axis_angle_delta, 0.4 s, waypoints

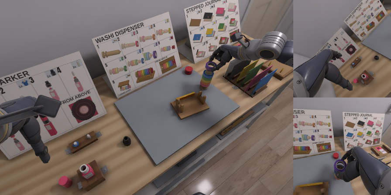R 609 -196 1003, 18 47 -87, 93 -36 0, 25, tips 15 19 124, 15 72 125, 7 45 63, -10 42 56, -22 42 51. L 393 423 1170, 0 0 -100, -100 0 0, 96, tips 15 12 123, 21 -106 124, 4 -106 125, -13 -107 122, -28 -104 102. Base. Camera 148 257 1507, 60 -18 -78, -33 -94 -3

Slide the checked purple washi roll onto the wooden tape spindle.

right position: 0.1 0.0 -2.2; rotation: -0.74 -0.67 0.00 1.4; gripper: 1.0; thumb: 0.1 1.8 -0.4; index: 0.2 -1.7 -0.4; middle: 0.0 -0.1 0.1; ring: 0.0 0.0 0.0; little: 0.1 0.0 0.0
left position: 0.0 0.0 0.0; rotation: -1.00 0.08 0.03 0.1
base: 0.0 0.0 0.0
